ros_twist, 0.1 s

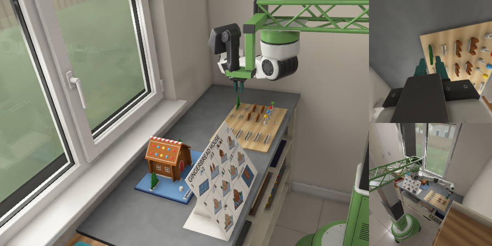R 693 -530 124, 0 0 -100, -100 -1 0, 26. Base. Camera 37 1234 1052, 45 -73 -52, -88 -46 -11

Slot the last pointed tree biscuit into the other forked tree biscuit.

twist: {linear: {x: -0.002, y: -0.003, z: -0.077}, angular: {x: 0.00, y: 0.00, z: 0.00}}
gripper: {position: 0.026}
cmd_vel: {linear: {x: 0.000, y: 0.000}, angular: {z: 0.00}}
